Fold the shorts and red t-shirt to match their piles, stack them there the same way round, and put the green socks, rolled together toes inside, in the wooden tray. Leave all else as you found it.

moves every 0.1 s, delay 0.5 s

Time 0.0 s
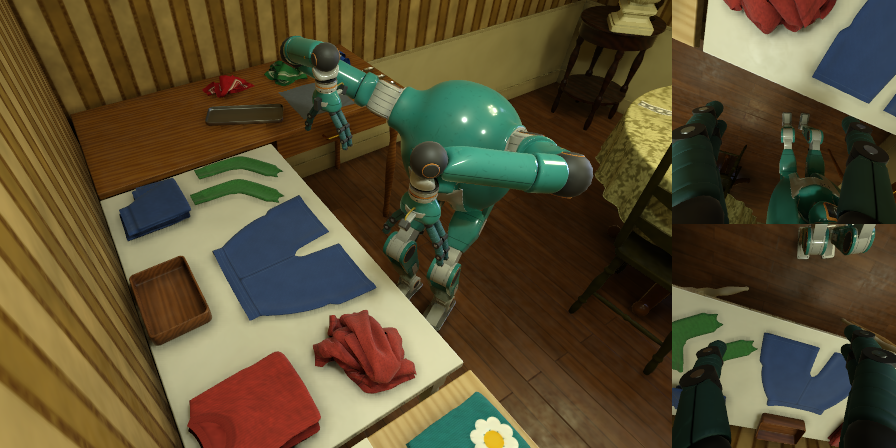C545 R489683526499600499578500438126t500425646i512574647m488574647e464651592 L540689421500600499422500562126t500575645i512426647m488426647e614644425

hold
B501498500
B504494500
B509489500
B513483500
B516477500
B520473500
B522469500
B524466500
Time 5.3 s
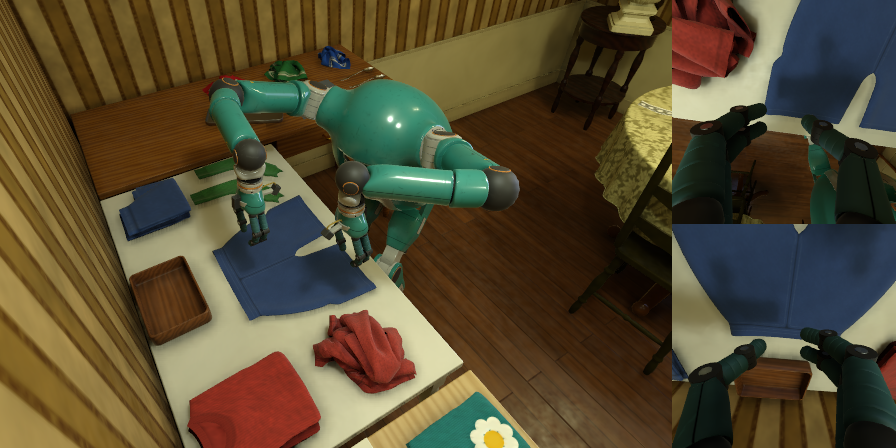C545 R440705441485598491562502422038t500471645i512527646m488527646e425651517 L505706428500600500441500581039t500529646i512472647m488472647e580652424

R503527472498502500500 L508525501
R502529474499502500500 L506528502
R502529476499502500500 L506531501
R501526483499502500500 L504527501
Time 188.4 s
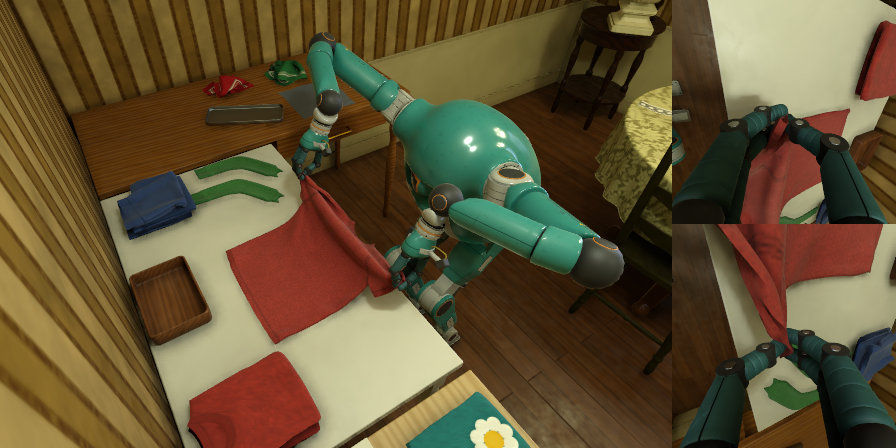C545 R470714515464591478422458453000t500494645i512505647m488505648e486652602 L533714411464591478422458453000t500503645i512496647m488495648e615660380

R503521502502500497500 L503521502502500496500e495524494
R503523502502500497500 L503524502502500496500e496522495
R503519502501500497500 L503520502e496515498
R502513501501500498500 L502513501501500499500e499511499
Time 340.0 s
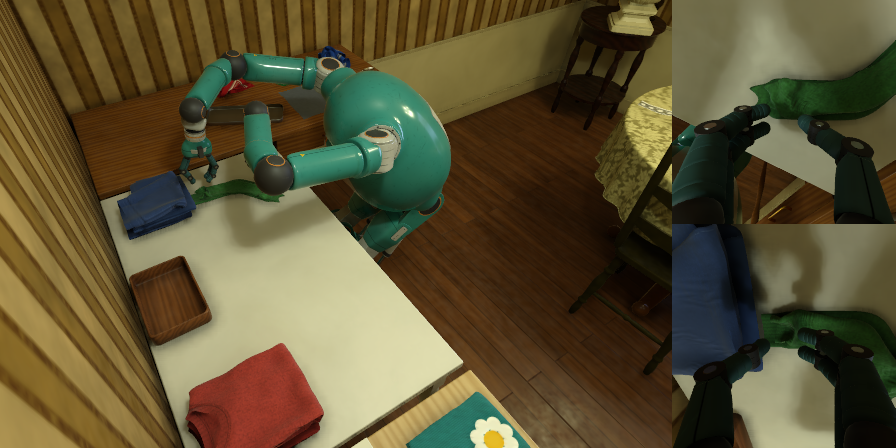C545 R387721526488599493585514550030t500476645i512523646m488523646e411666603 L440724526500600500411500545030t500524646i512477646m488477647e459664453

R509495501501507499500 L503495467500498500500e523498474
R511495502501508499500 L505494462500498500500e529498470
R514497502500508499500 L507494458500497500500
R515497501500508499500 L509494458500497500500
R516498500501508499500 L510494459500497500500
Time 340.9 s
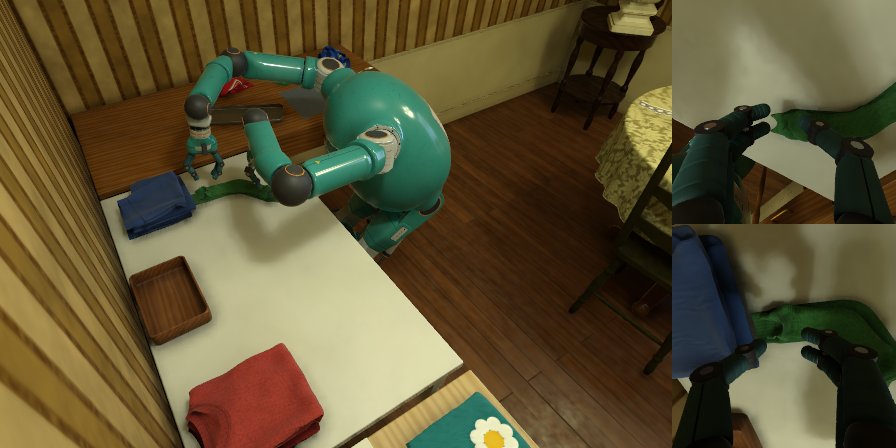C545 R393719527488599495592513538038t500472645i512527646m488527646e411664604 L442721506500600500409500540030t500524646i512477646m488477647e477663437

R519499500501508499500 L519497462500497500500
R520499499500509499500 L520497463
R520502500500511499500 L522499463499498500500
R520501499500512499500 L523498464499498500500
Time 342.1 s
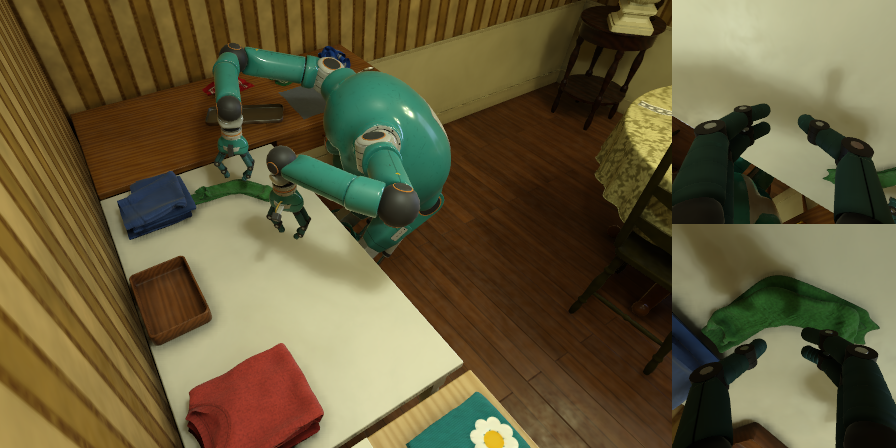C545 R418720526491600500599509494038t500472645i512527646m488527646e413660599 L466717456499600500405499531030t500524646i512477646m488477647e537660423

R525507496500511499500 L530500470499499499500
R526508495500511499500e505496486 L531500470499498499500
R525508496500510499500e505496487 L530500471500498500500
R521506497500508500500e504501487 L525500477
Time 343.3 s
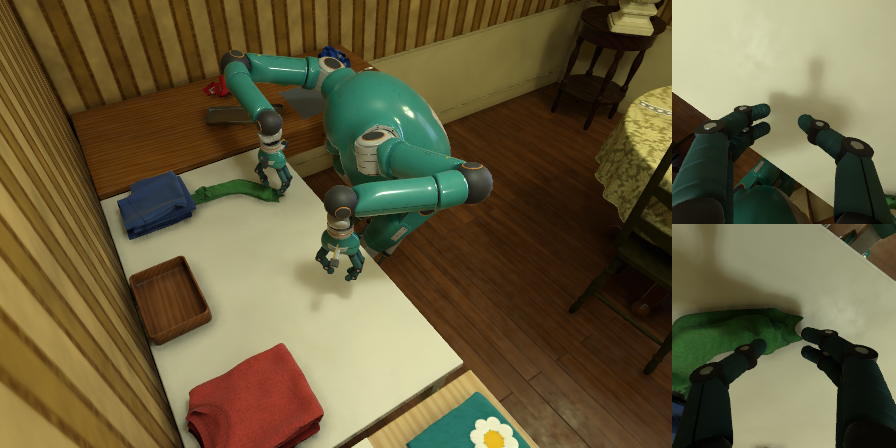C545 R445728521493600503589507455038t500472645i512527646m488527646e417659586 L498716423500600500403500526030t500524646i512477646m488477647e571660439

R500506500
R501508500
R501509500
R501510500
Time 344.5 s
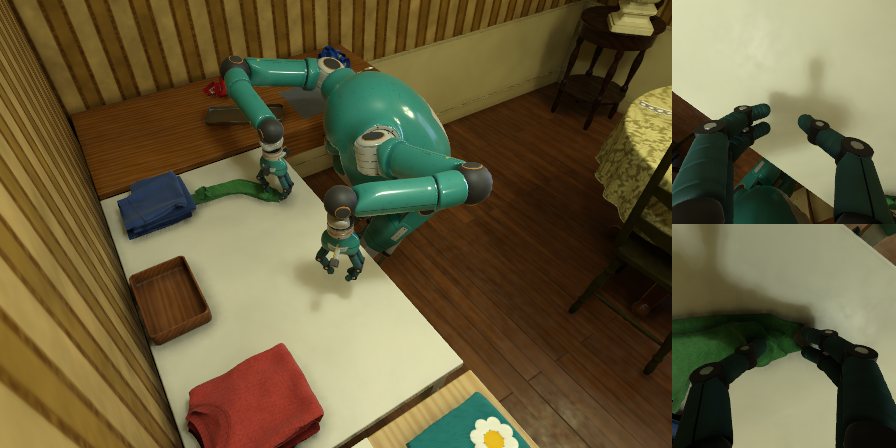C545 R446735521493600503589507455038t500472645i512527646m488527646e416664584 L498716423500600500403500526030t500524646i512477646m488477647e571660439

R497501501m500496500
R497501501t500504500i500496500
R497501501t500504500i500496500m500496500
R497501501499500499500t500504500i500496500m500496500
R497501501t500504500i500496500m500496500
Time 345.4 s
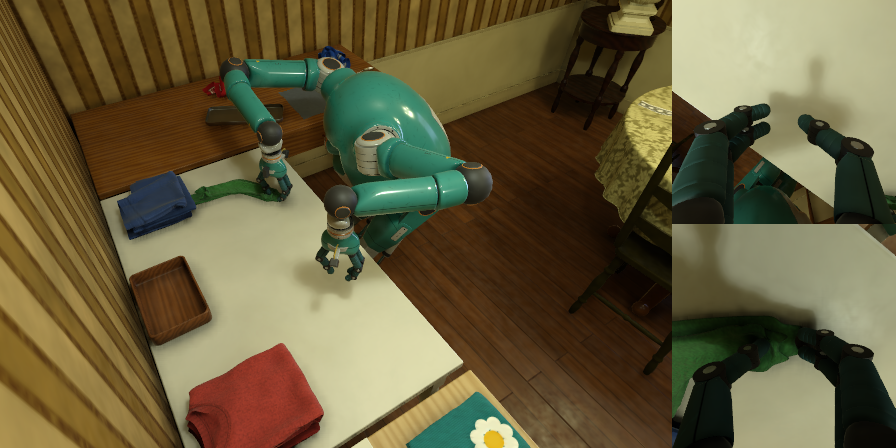C545 R445736521494600503589507456029t500476645i512522646m488522646e415665586 L498716423500600500403500526030t500524646i512477646m488477647e571660439

R497501501499500499500t500503500i500496500m500496500
R497501502t500503501i500496500m500496500
R497501502t500503501i500496500m500496500
R497501501500500499500t500503501i500496500m500496500
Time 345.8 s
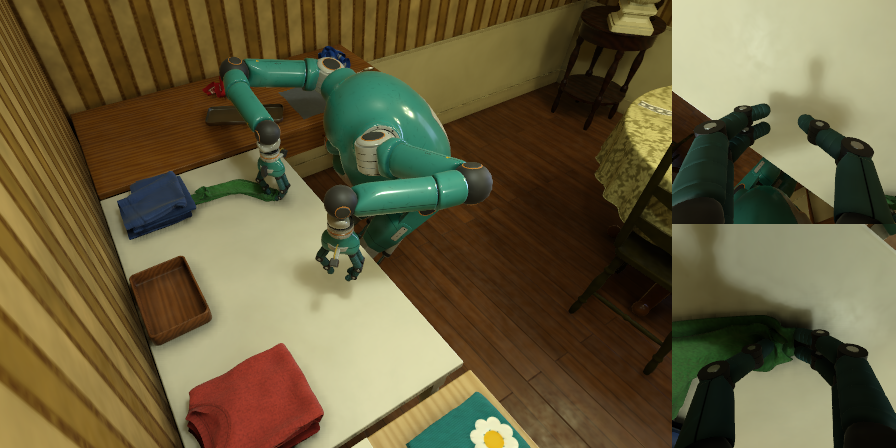C545 R444736522495600502589505455019t500481645i512517646m488518646e415665587 L498716423500600500403500526030t500524646i512477646m488477647e571660439

Rt500503500i500495500m500496500
Rt500504500i500495500m500496500
Ri500495500m500495500
Rt500504501i500495500m500495500
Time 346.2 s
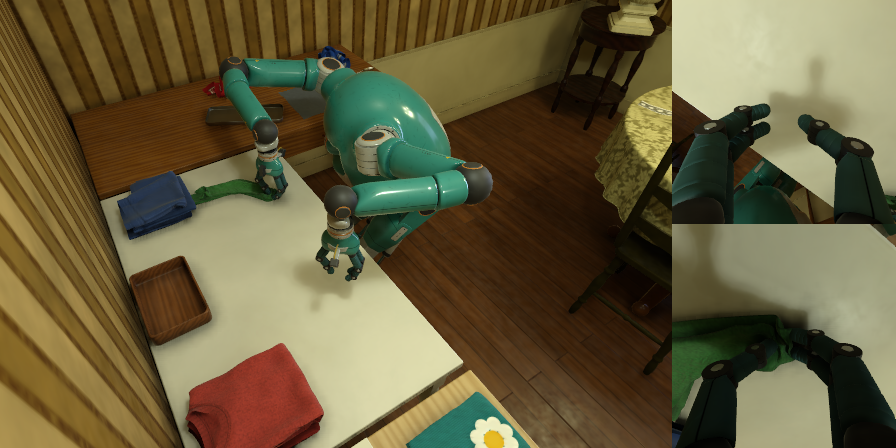C545 R442736522496600502589504455011t500485645i512513646m488514646e414665589 L498716423500600500403500526030t500524646i512477646m488477647e571660439

Ri500494500m500495500
Rt500499500i500494499m500494500
Ri500493499m500494500
R500502500500500499500t500504499i500495498m500497499
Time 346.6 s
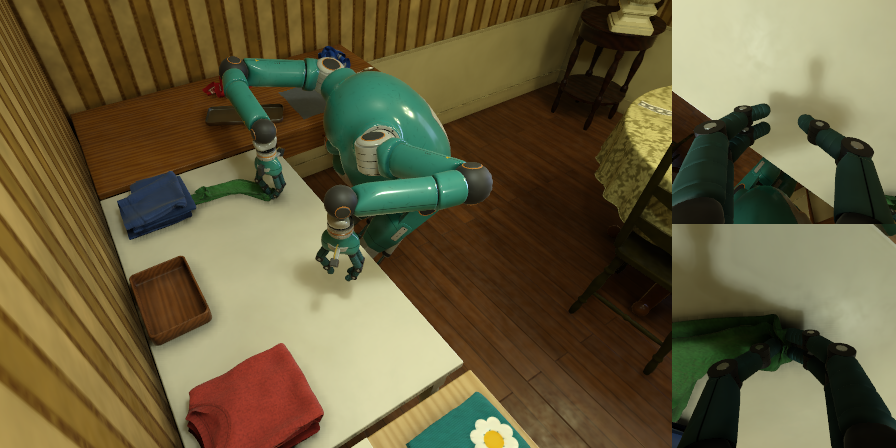C545 R442736523497600502589504455003t500489645i512508647m488510647e414666589 L498716423500600500403500526030t500524646i512477646m488477647e571660439

R499501501498500496500t500517493i500488494m500490494
R498500501496500493500t500527486i500480488m500483489e495504515
R498499501495500490500t500532481i500475485m500478487
R498498501495500488500
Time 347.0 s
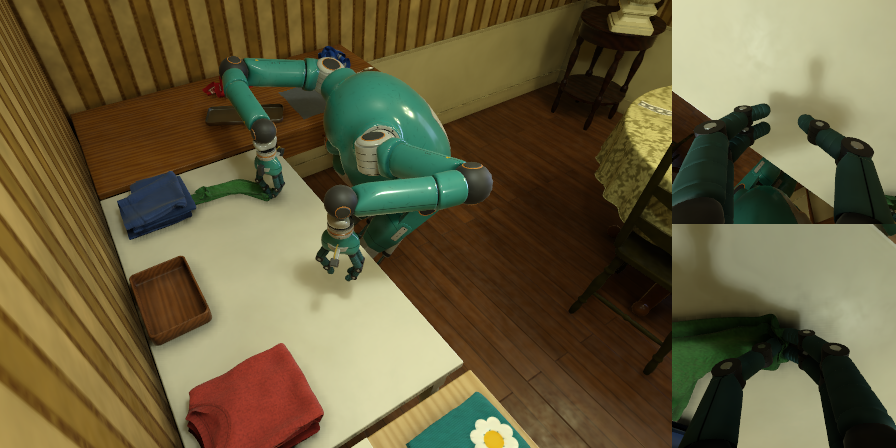C545 R442736522497600502589504455000t500488646i512505648m488505648e414666589 L498716423500600500403500526030t500524646i512477646m488477647e571660439

R498497501494500487500t500530481
R497497502494500488500
R496497501494501488500
R496497501494501488500
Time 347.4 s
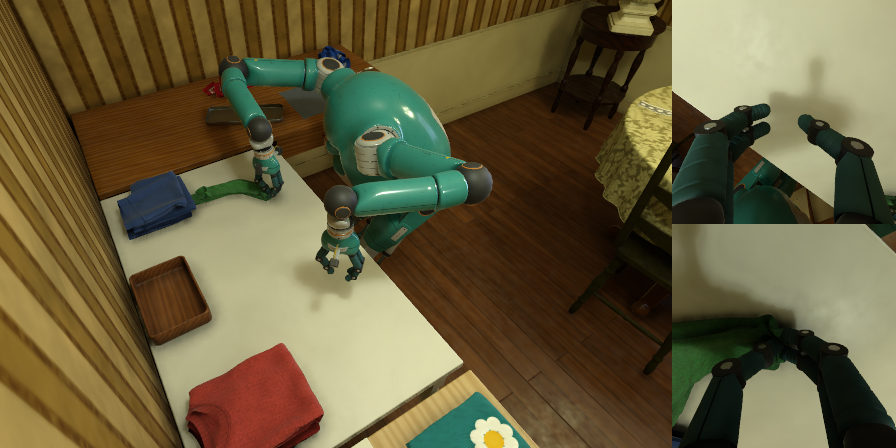C545 R442736523506600497589494456000t500491646i512505647m488503646e412667594 L498716423500600500403500526030t500524646i512477646m488477647e571660439

R497498501494500488500
R497499502494500488500
R496499502494500488500
R495499502494500488500
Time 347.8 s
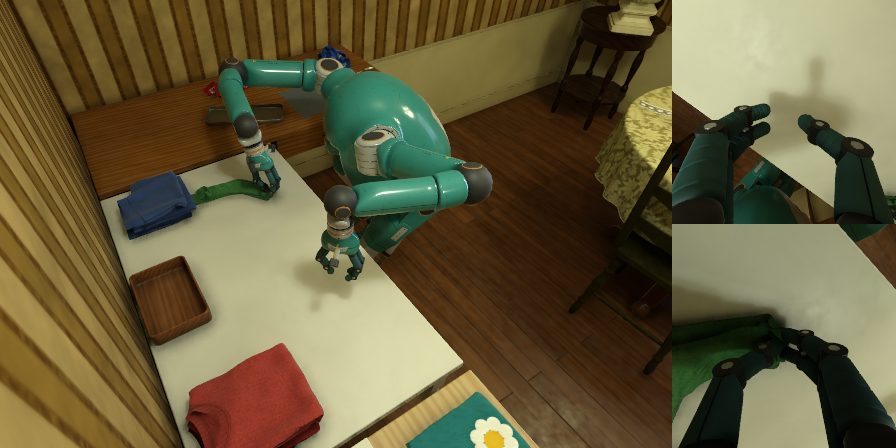C545 R441734523524596488586473457000t500491645i512505647m488503646e410674603 L498716423500600500403500526030t500524646i512477646m488477647e571660439

R495499502494500488500
R495499502494500488500
R495499502494500488500e501514512
R495500502494500488500
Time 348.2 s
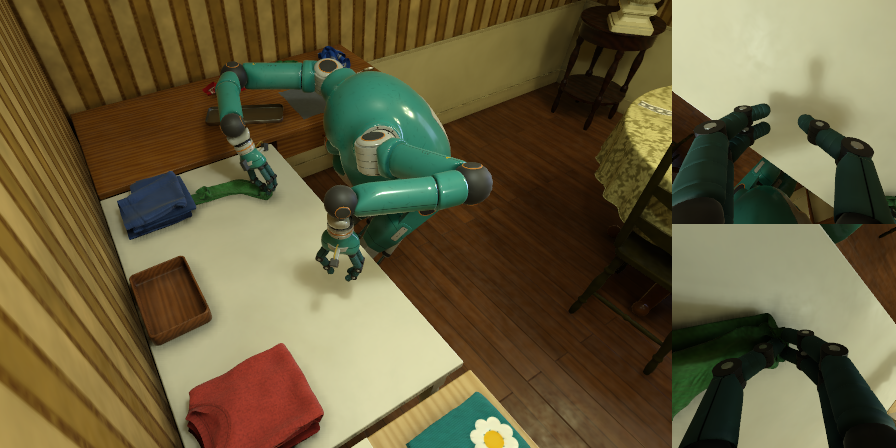C545 R440733524541589480580455460000t500491645i512505647m488503646e409681610 L498716423500600500403500526030t500524646i512477646m488477647e571660439

R496500502495500491500
R497501502497500494500
hold
hold
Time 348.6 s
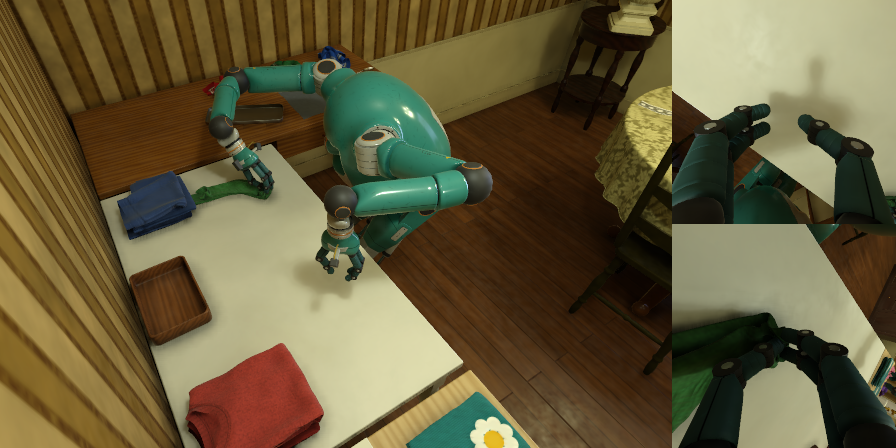C545 R438733525556578472570438465000t500491645i512505648m488503646e409688616 L498716423500600500403500526030t500524646i512477646m488477647e571660439

R499500500503500506500
R498500501506500512500t500523486i500481489m500484491
R497499501507500515500t500506495i500498495m500501497
R497500502507500515500t500489499i500514498m500516500
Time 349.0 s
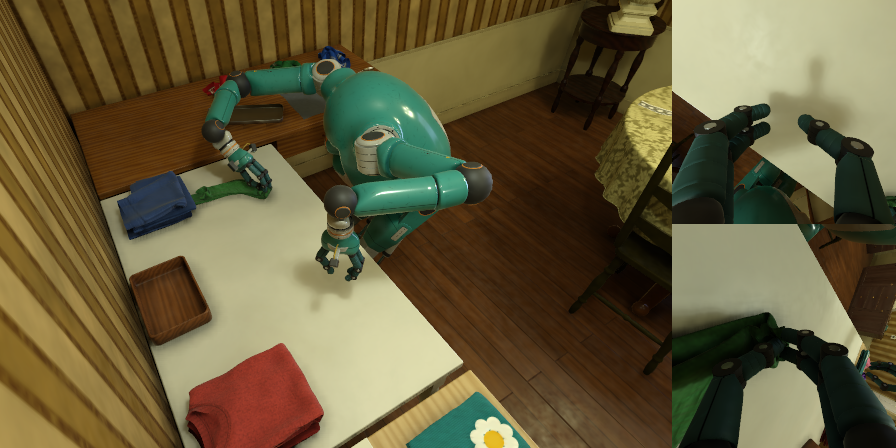C545 R437733525563571468563429468000t500492645i512505648m488503646e410692618 L498716423500600500403500526030t500524646i512477646m488477647e571660439

R498500502507500514500t500484501i500517500m500520501
R498500502508500514500t500482502i500518501m500519502
R498500501508500515500t500491501i500510501m500510501e501477486
R498499501507500515500i500503500m500503500
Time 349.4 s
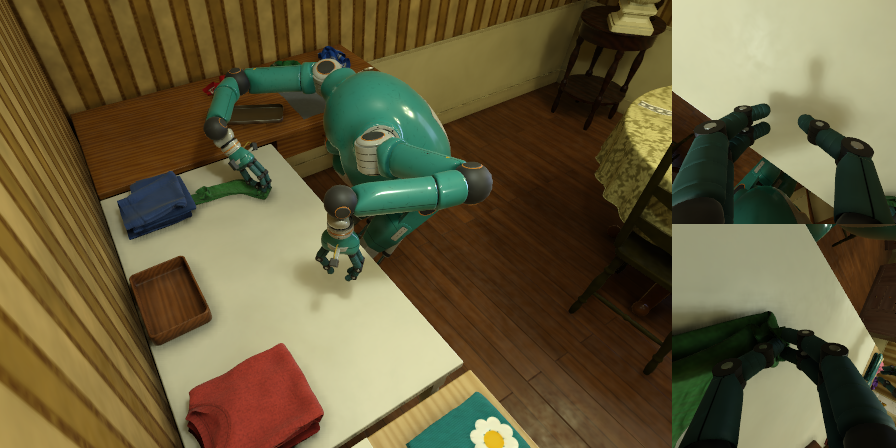C545 R436733525552581474573441464000t500492645i512506647m488504646e409686616 L498716423500600500403500526030t500524646i512477646m488477647e571660439

R497499501507499514500
R497500501507499514500t500501500m500499500
R498499501507500515500
R498498502508500515500
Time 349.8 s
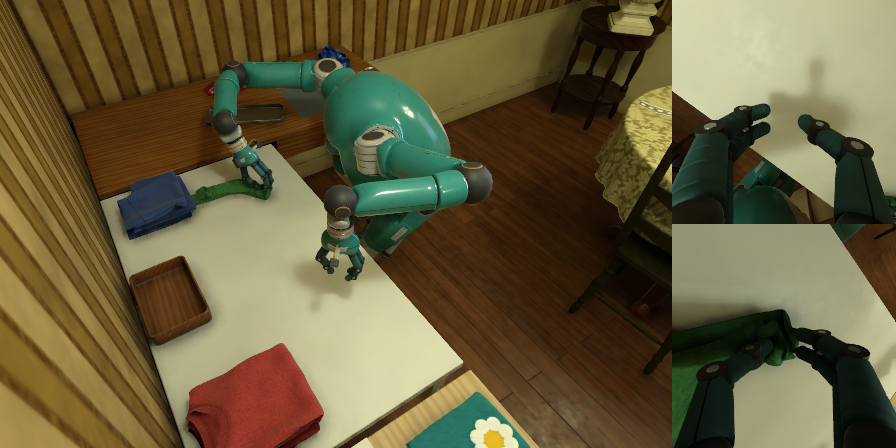C545 R434733526533593483583463458031t500475645i512524647m488523647e409677611 L498716423500600500403500526030t500524646i512477646m488477647e571660439

R498498502508500514500
R498498501507500513500
R497500501504500510500
R497502502502500505500e503493494
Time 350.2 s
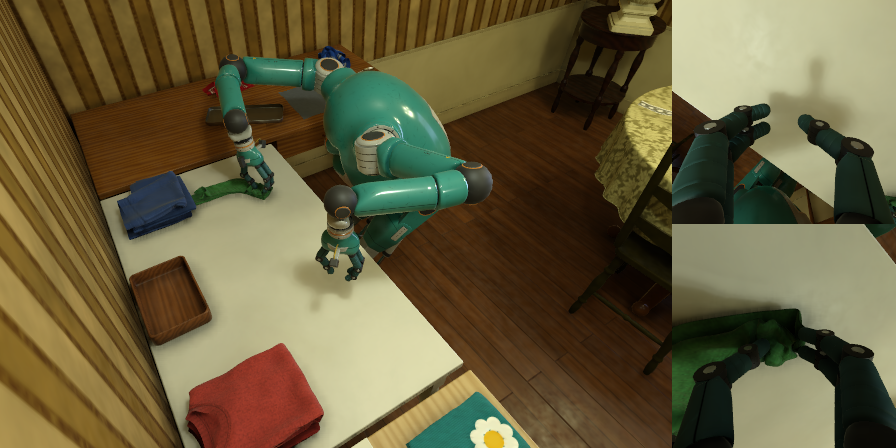C545 R433733527512599493589486456030t500476645i512523647m488523647e410670604 L498716423500600500403500526030t500524646i512477646m488477647e571660439

R496503502502500503500
R496502502502500503500
R497502501501500503500
R497503502501500502500
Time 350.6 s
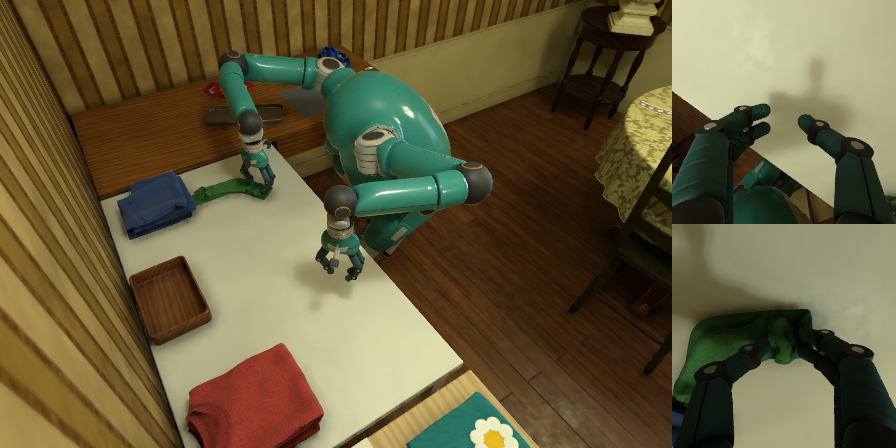C545 R431732528493600503589507455030t500476645i512523647m488523647e412664597 L498716423500600500403500526030t500524646i512477646m488477647e571660439

hold
hold
hold
R500497500t500497500i500502500m500503500
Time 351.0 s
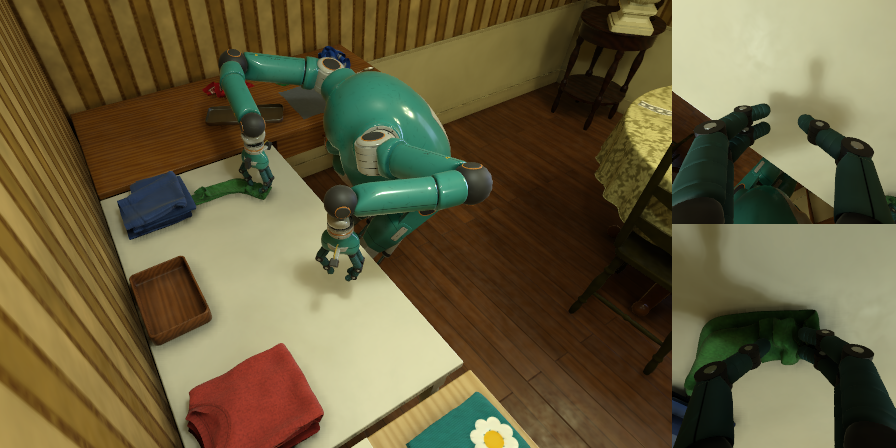C545 R429733529489599505589513455030t500476645i512523647m488523647e413663596 L498716423500600500403500526030t500524646i512477646m488477647e571660439

R500494500
R500491500499500498500m500502500
R501490500498500497500
R505494499
R510498497499500498500
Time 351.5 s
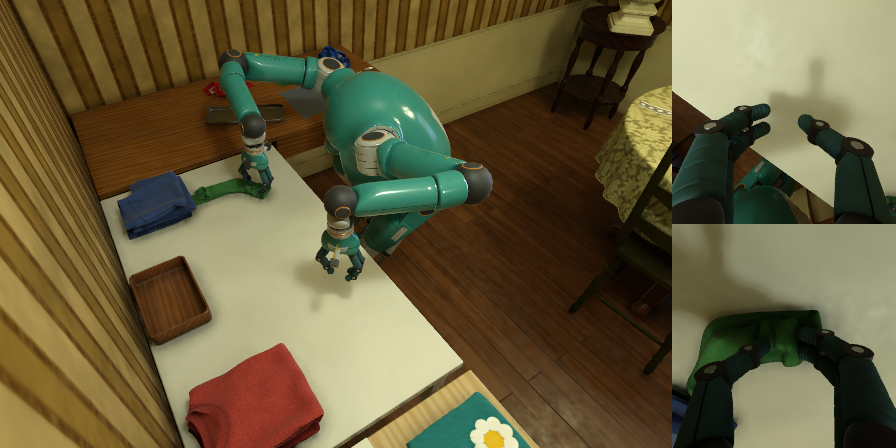C545 R429733529488599506588513455031t500476645i512524647m488523647e413662596 L498716423500600500403500526030t500524646i512477646m488477647e571660439

R512500495
R511502495
R508506496
R506510497
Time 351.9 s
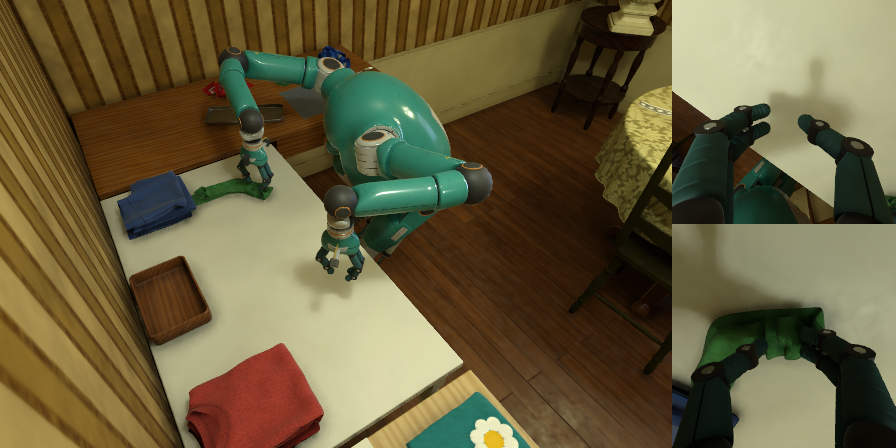C545 R430730529491599504589510455035t500473645i512525647m488525647e413661597 L498716423500600500403500526030t500524646i512477646m488477647e571660439

R503512499
R501512499
R500509499
R500507500
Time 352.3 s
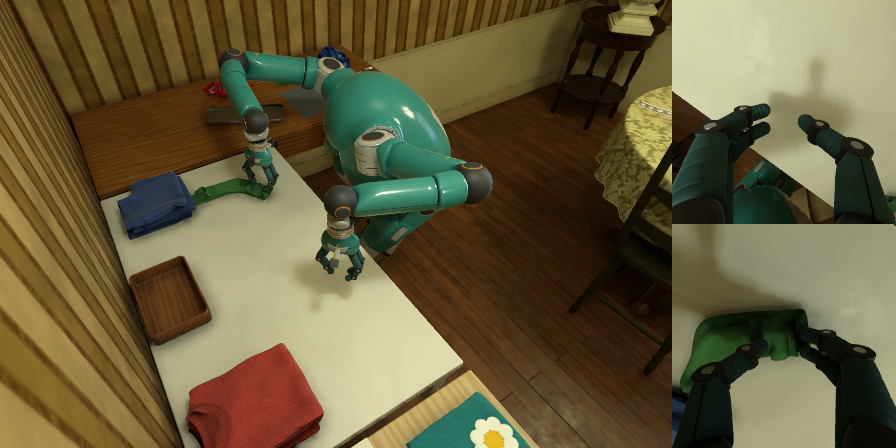C545 R434731527492600504589509455035t500473645i512525647m488525647e413662594 L498716423500600500403500526030t500524646i512477646m488477647e571660439

hold
hold
hold
R499500501498500494500t500493500i500510501m500510500
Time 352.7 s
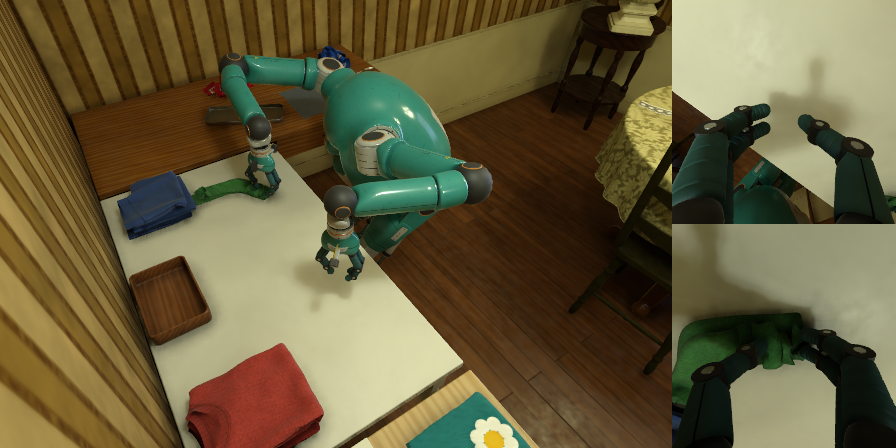C545 R435735526492600504589509455035t500473645i512525647m488525647e413665593 L498716423500600500403500526030t500524646i512477646m488477647e571660439

R498498501495500489500i500512501m500512500
R497496501493500487500t500494500m500509500e493509523
R499496500494500488500t500497500i500503500m500503500e495507521
R503498498498500495500t500498500m500499500
R506502498502500504500i500498499
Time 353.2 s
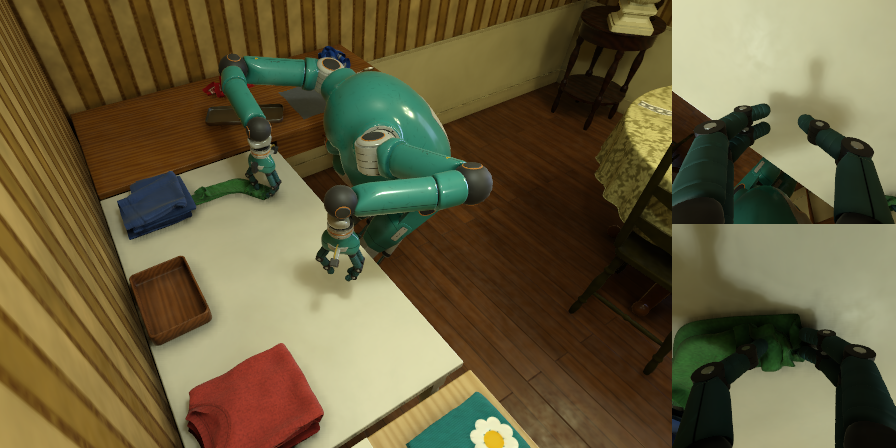C545 R435736526493600503589508455034t500473645i512524646m488525646e412666595 L498716423500600500403500526030t500524646i512477646m488477647e571660439

R505503498504500508500
R503503499504500508500i500499500
R501503499504500508500
R501504500504500508500
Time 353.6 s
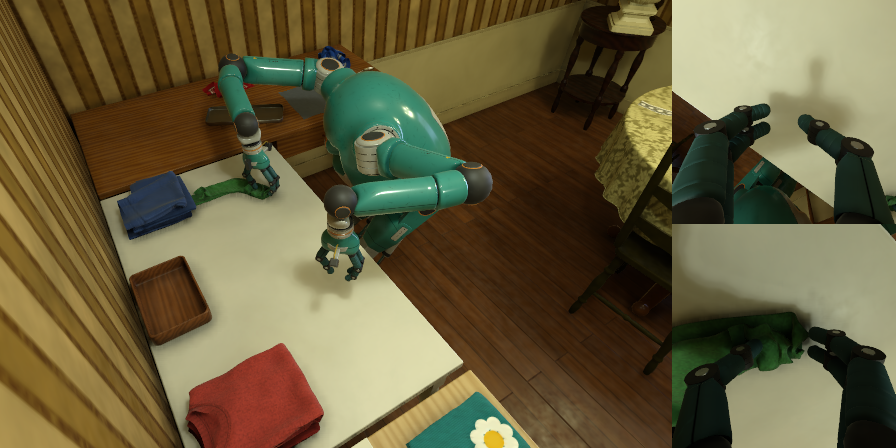C545 R435735527511599495589488455051t500466645i512535647m488534646e411669601 L498716423500600500403500526030t500524646i512477646m488477647e571660439

R500503500503500505500
hold
hold
R498501501t500508500i500492500m500492500
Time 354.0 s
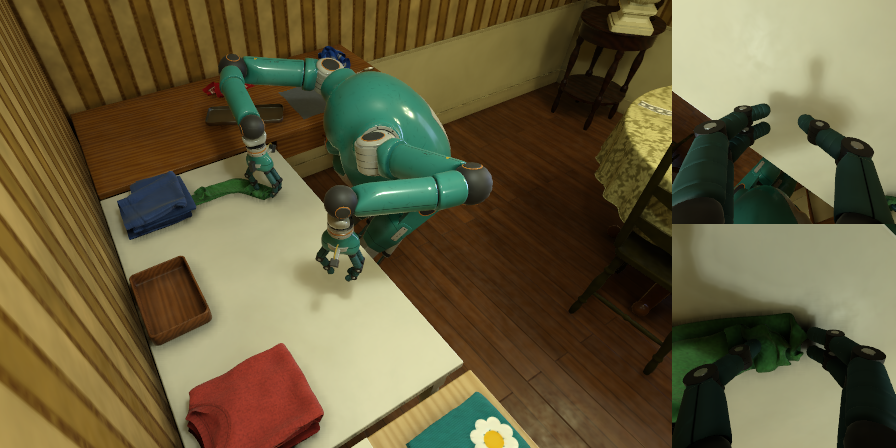C545 R437736526500600500589500455051t500466645i512533646m488533646e412666595 L498716423500600500403500526030t500524646i512477646m488477647e571660439

R497501501t500512500i500488500m500489500
R497501502t500512500i500488500m500489500
R497501502t500512500i500488500m500489500
R497500502t500512500i500488500m500489500
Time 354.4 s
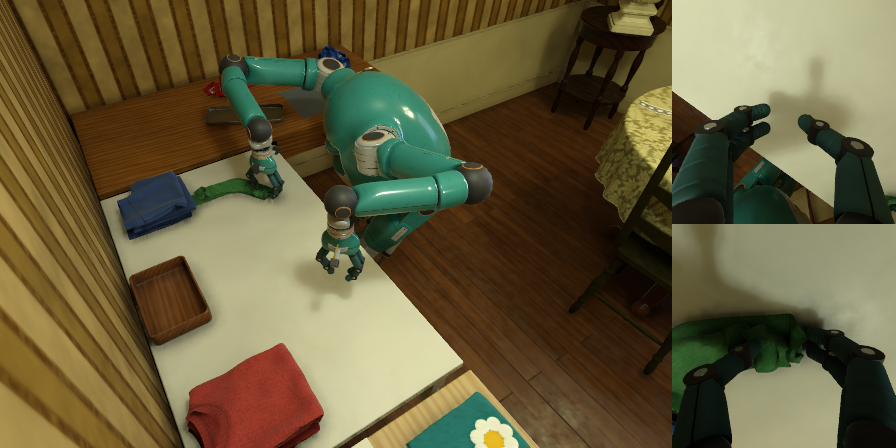C545 R437736526494600503589507455050t500466645i512533646m488533646e413665592 L498716423500600500403500526030t500524646i512477646m488477647e571660439

R497500501t500503500i500499500m500499500
R497501501t500508497i500493498m500494498
R497501501t500503500i500496500m500497500
R497500501498500497500t500503501
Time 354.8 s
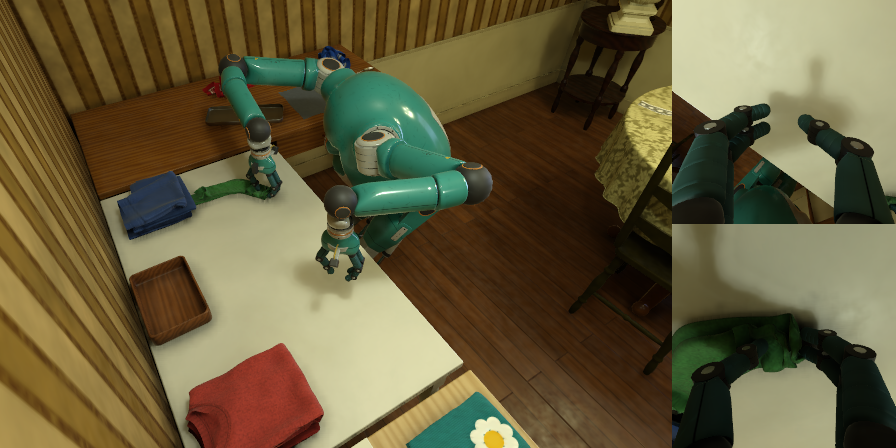C545 R436736526494600503589507455029t500477645i512522647m488523646e413665593 L498716423500600500403500526030t500524646i512477646m488477647e571660439

R497498502496500494500m500497501
R496498502496500493500t500504499i500496499m500497499
R496499502496500493500t500514494i500488495m500489496
R496499501496500493500t500499500i500499500m500498500
